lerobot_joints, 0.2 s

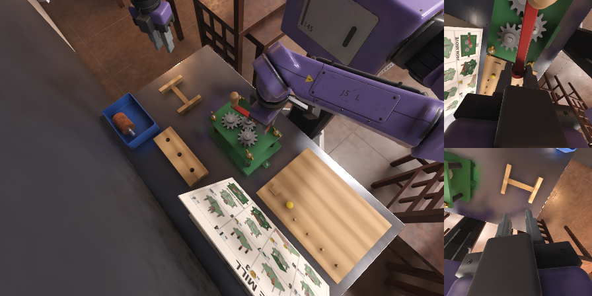R joints 120 58 74 101 -33 -118 48, 495 -278 261, 0 1 -100, 54 -84 -1, 28. L joints 120 36 72 115 -37 -99 28, 414 90 214, 0 2 -100, -97 -25 0, 25. Torso joints 778. Base. Camera 633 249 736, -16 -32 -93, -80 59 -6
{"right_j1.pos": 119.6, "right_j2.pos": 58.3, "right_j3.pos": 74.0, "right_j4.pos": 100.9, "right_j5.pos": -33.0, "right_j6.pos": -118.3, "right_j7.pos": 48.5, "right_grip.pos": 30, "left_j1.pos": 120.4, "left_j2.pos": 36.3, "left_j3.pos": 72.2, "left_j4.pos": 114.8, "left_j5.pos": -37.2, "left_j6.pos": -99.4, "left_j7.pos": 28.1, "left_grip.pos": 26, "t1.pos": 778.2, "forward.pos": 0.0, "left.pos": 0.0, "turn_left.pos": 0.0}

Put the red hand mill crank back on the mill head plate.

{"right_j1.pos": 119.6, "right_j2.pos": 58.2, "right_j3.pos": 74.0, "right_j4.pos": 101.0, "right_j5.pos": -33.1, "right_j6.pos": -118.2, "right_j7.pos": 48.5, "right_grip.pos": 30, "left_j1.pos": 118.6, "left_j2.pos": 26.4, "left_j3.pos": 73.5, "left_j4.pos": 109.8, "left_j5.pos": -38.2, "left_j6.pos": -94.6, "left_j7.pos": 33.0, "left_grip.pos": 0, "t1.pos": 778.5, "forward.pos": 0.0, "left.pos": -0.1, "turn_left.pos": 0.0}
